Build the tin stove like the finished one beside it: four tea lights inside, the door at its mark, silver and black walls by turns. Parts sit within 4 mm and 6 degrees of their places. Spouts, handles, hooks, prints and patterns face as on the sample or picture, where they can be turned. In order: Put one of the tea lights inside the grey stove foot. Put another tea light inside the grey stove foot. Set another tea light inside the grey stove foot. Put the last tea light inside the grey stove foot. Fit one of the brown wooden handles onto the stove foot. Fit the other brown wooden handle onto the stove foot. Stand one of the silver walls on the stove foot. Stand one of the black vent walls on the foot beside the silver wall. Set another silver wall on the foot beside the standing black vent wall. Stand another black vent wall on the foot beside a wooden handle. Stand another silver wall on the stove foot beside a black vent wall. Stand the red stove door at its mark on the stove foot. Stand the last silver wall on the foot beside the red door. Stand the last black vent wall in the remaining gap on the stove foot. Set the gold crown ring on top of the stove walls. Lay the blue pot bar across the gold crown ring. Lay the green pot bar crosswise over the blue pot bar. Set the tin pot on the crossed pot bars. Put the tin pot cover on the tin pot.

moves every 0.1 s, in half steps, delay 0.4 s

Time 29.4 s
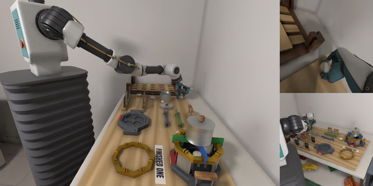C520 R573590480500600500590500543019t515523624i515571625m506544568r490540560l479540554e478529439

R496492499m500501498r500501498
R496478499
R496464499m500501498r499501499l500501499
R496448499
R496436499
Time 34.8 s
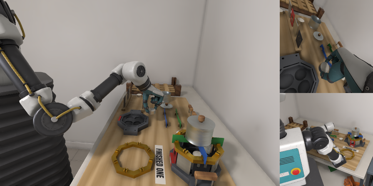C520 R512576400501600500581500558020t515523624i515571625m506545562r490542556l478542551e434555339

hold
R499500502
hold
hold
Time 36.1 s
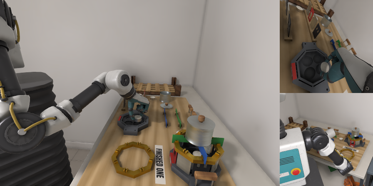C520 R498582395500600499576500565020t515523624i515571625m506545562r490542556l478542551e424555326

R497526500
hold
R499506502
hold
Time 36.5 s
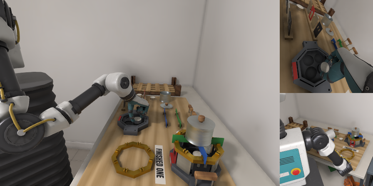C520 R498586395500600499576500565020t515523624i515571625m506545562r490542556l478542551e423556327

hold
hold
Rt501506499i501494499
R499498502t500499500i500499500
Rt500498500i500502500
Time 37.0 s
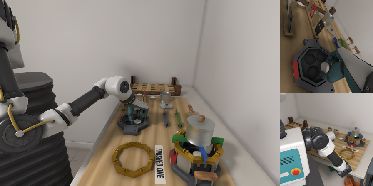C520 R498588395500600499576500565022t515522624i515571625m506545562r490542556l478542551e421557328

Rt500496500i500504500
Ri500504500
Rt500497500m500500501
Rm500499505r500498503l500498504
Rm500499506r500498506l500499503
Rm500500506l501498506
Rm500500506
Rm500500505r500500502l501499504
Rm500499504r500500502
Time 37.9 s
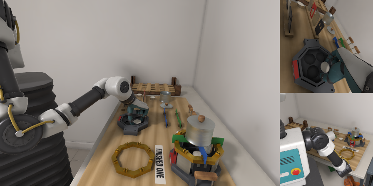C520 R498589395500600499576500565027t515518624i515576625m506544565r490541558l478540553e421557328

R499486502r500500502
R499468502m500500501r500500502
R512458497r500500502
R535464487500498500500
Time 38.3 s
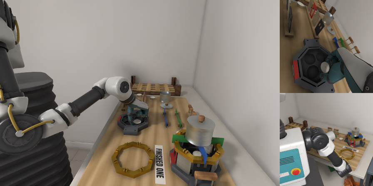C520 R498589395500600499576500565027t515518624i515576625m506544572r490540563l479539558e421557328

R562476474500496500500
R587488465
R601494459500496500500
R606494457500496500500
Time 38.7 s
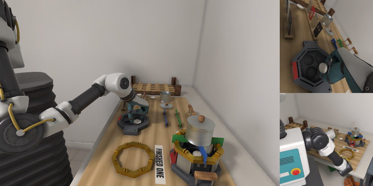C520 R498584395500600499576500565027t515518624i515576625m506543574r490540565l479539559e424556326

R606494457501494498500
R604494459
R599494459501496498500
R592494462500496500500
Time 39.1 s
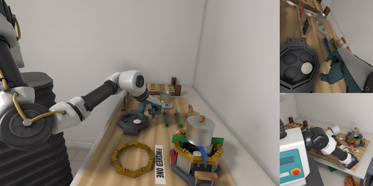C520 R514582389500600499574501567027t515518624i515576625m506544574r490540566l479539559e436547320

R570504470500496500500
R542518484
R518522493
R504512498
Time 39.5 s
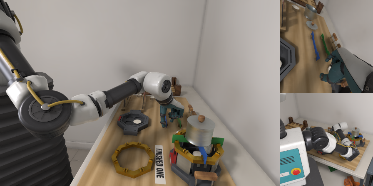C520 R534581380500600500572500569027t515518624i515576625m506544574r490540566l479539559e448540324

hold
hold
hold
hold
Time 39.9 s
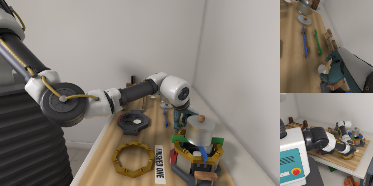C520 R545584376499600500571500570027t515518624i515576625m506544574r490540566l479539559e453538331

hold
hold
R496494499
hold
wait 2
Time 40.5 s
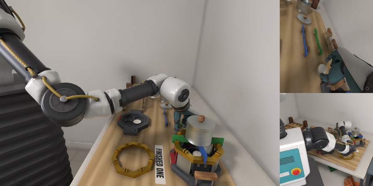C520 R545585376500600500571500570027t515518624i515576625m506544574r490540566l479539559e453538331

R497508498t500496500i500505500
R498518496
R498526496t500496500
R498522499i500501500
R497512500
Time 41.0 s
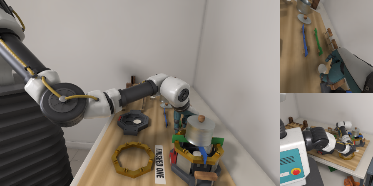C520 R545585376500600500571500570027t515518624i515576625m506544574r490540566l479539559e453538331

R497502500
hold
hold
Rt500506500i500495500
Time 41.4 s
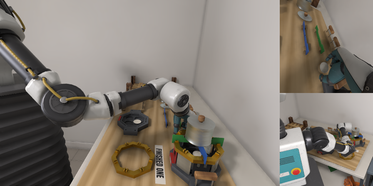C520 R545589375499600500571500570033t515514624i515580625m506544574r490540566l479539559e453539332

hold
Ri500495500
Rt500504500i500495500
Rt500504500i500495500
Rt500504500i500495500
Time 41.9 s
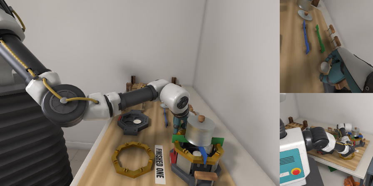C520 R545590375500600500571500570030t515516624i515578625m506544574r490540566l479539559e452539332

Rt500504500i500495500
Rt500502500i500498500
Rt501506499i501494499m500500499r500501499l500500499
Rt501511498i501490498m500500497r500500497l501500497
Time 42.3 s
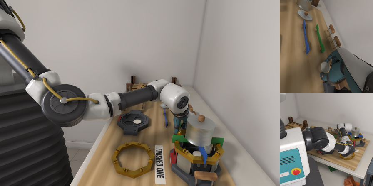C520 R545590375500600500571500570022t515521624i515572625m506544574r490540566l479539559e452539332

Ri501489497
Rt501512497i501487497m500500497r500500497l501501497
Rm500500497r500500497l501501497
Rm500500497
Rt501513498m500500497r500500497l500500498
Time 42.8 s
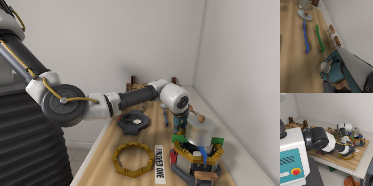C520 R545590375500600500571500570020t515523624i515571625m506544572r490540564l479539557e452539332

hold
Rm500500497r500501497l500500498
hold
Rm500500497r500501498l500501498
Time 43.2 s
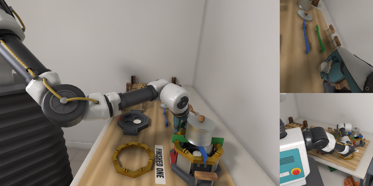C520 R545590375500600500571500570019t515523624i515570625m507544568r490540560l479540554e452539332

hold
R497488500
R496472502m500501499r500501499l500501500
R489460504
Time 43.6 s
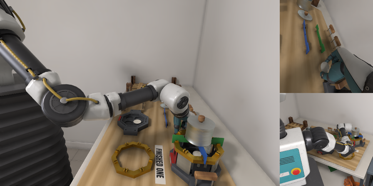C520 R545590375500600500571500570019t515523625i515570625m507544565r490541557l479540552e452539332

R479460511
R463470519t500512497r499502499
R447480530500502500500
R427488540500504500500
R412492549500504500500
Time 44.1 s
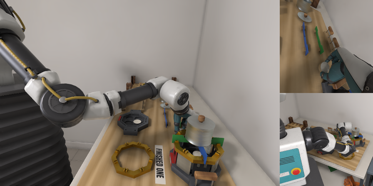C520 R544585375500600500571500570020t515523625i515570625m507545563r490542556l478541551e452538329

R404492553500504500500
R402492556500504500500
R400494555500504500500
R399494556500504500500
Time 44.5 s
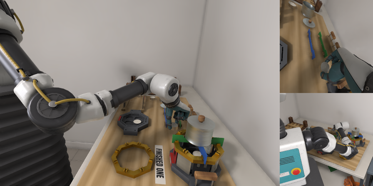C520 R535582380500600500572500569020t514523624i515570625m507545563r490543556l478542551e448540325

R402494556
R401494558500504503500
R406494554499504502500
R414494550500504500500
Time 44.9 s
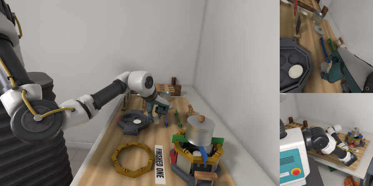C520 R516581391501600500574500567020t514523624i515570625m507545563r490543556l478542551e437548324

R433502539500502500500
R456516524
R479522511
hold
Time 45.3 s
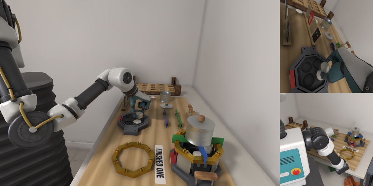C520 R498581401500600500576500565020t514523624i515570625m507545563r490543556l478542551e423559335

R499504502
hold
hold
hold
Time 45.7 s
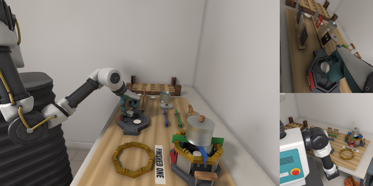C520 R488583406500600500577500564020t514523624i515570625m507545563r490543556l478542551e411564346

hold
R499508502
R499520502502502501500
R499526502
R499520504
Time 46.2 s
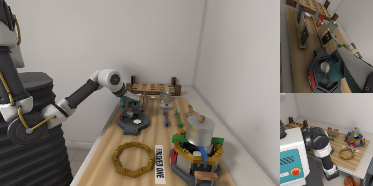C520 R488584407500600500577500564020t514523624i515570625m507545563r490543556l478542551e411564346

R498510503
R499502502
hold
hold
